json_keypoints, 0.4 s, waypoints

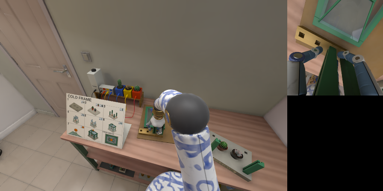R 442 189 65, 0 0 -100, 10 -100 0, 34, tips 0 -45 147, 13 8 147, -13 8 147. Base. Camera 22 173 722, 74 19 -64, 25 -97 0
{"arm": {"points": [442.5, 189.7, 184.7, 439.4, 216.5, 64.6, 444.7, 162.2, 64.8], "thumb": [0.0, -44.9, 146.7], "index": [13.2, 8.2, 146.5], "middle": [-13.3, 7.6, 146.8]}, "base": [0.0, 0.0, 0.000]}

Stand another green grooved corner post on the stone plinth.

{"arm": {"points": [442.4, 189.5, 184.7, 439.9, 211.7, 64.7, 444.3, 167.0, 64.7], "thumb": [0.0, -40.9, 148.7], "index": [10.2, 5.2, 146.5], "middle": [-9.3, 5.6, 146.8]}, "base": [0.0, -0.1, 0.000]}
